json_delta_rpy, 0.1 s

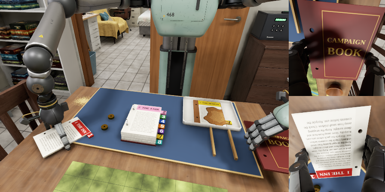R 594 -439 16, -1 -2 -100, -62 -79 2, 126, tips 0 -77 144, 23 68 147, 0 69 148, -23 69 147. L 615 293 120, 0 -4 -100, 4 100 -4, 126, tips 0 78 143, 23 -72 146, 0 -72 146, -23 -72 146. Base. Camera 1013 -24 506, -83 -15 -54, -17 99 -1

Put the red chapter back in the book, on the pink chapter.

{"right": {"grip": 0.89, "thumb": {"thumb_x": 0.0, "thumb_y": 2.6, "thumb_z": 0.7}, "index": {"index_x": 0.0, "index_y": -1.5, "index_z": 0.0}, "middle": {"middle_x": 0.0, "middle_y": -1.6, "middle_z": -0.3}, "ring": {"ring_x": 0.0, "ring_y": -1.4, "ring_z": 0.0}}, "left": {"grip": 0.93}}
